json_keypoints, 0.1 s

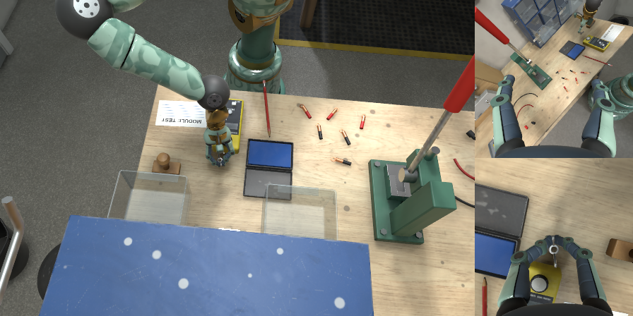R 274 -352 54, 38 -20 -90, -47 -88 0, 0, tips 0 -5 96, 0 3 96. L 333 98 374, 20 -80 -56, -92 3 -38, 83, tips 0 50 96, 0 -49 97. Camera 557 -563 775, -33 31 -89, 64 77 3
{"right": {"points": [228.5, -327.1, 162.6, 278.2, -342.7, 54.0, 268.8, -360.4, 54.1], "thumb": [0.0, -5.1, 95.7], "index": [0.0, 3.4, 96.4]}, "left": {"points": [308.0, 194.4, 441.4, 284.8, 99.8, 354.3, 380.3, 96.7, 393.5], "thumb": [0.0, 49.7, 96.4], "index": [0.0, -49.4, 96.7]}}

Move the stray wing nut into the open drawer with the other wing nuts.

{"right": {"points": [238.8, -335.2, 189.8, 289.5, -354.0, 82.2, 279.4, -371.2, 82.3], "thumb": [0.0, 9.0, 87.4], "index": [0.0, -16.8, 82.9]}}
